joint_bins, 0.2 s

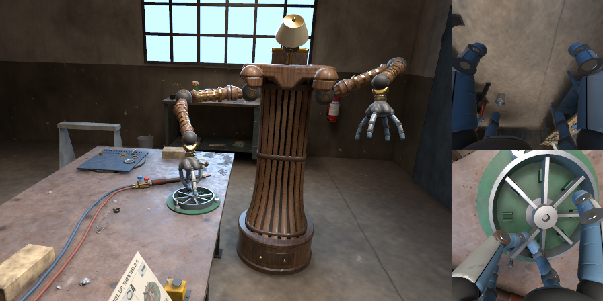R joints 73 87 -113 99 83 -59 92, 640 -492 815, 12 7 -99, 45 -89 0, 1, tips 0 -10 178, 116 0 177, 0 11 177, -116 0 177. L joints 95 116 -85 127 101 -64 -3, 551 479 1163, 32 4 -95, -75 62 -23, 195, tips 0 110 179, 110 0 179, 0 -110 179, -110 0 179. Torso joints 318. Base. Camera 2219 -12 1571, -94 -17 -31, -19 98 3

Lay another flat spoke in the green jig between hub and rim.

127 127 127 127 127 128 128 0 128 128 128 128 128 128 128 128 128 128 128 128 128 128 128 128 128 128 128 255 128 128 128 128 128 128 128 128 128 128 128 128 128 128 128 128
